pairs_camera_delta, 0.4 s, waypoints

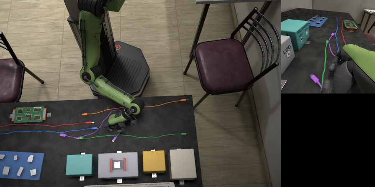R -138 209 1475, -7 76 64, -99 -13 5, 12, tips 18 28 107, 17 67 108, 7 43 74, -10 40 66. Base. Camera 1471, -2 -37 -93

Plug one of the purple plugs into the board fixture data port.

position x=+11 y=+7 z=+0 rotation rx=+1.8 ry=+9.0 rz=+21.9 grip=+1 thumb thumb_x=+0 thumb_y=-1 thumb_z=+1 index index_x=+0 index_y=+0 index_z=+0 middle middle_x=+0 middle_y=+0 middle_z=-1 ring ring_x=+0 ring_y=+0 ring_z=+0 | base forward=+0 left=+0 turn_left=+0.0
